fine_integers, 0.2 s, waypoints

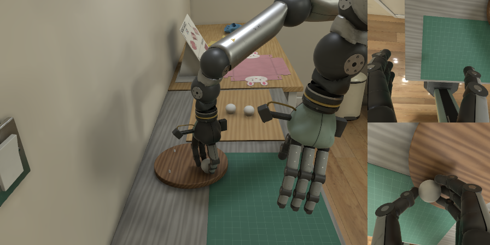R 652 -36 51, 1 0 -100, 41 -91 0, 36, tips 0 -26 144, 23 19 145, 0 28 147, -23 19 145. L 484 259 225, 25 -1 -97, 0 -100 1, 126, tips 0 76 145, 23 -74 147, 0 -74 147, -23 -74 147. Base. Camera 599 802 617, 12 -88 -45, -99 -10 -7
65244,-3557,5142,-30702,-6577,-91,3589,0,-2570,14434,2303,1949,14510,0,2788,14675,-2303,1891,14545,48360,25892,22506,31045,-32,4000,12610,0,7573,14486,2303,-7403,14656,0,-7403,14656,-2303,-7403,14656,0,0,0

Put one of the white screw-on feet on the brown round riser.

65259,-3612,4909,-30708,-6567,-97,2123,0,-1784,14163,2303,1958,14508,0,1566,14391,-2303,1885,14525,48365,25859,22508,31045,-32,3995,12610,0,7573,14487,2303,-7403,14656,0,-7403,14656,-2303,-7403,14656,-8,-10,0
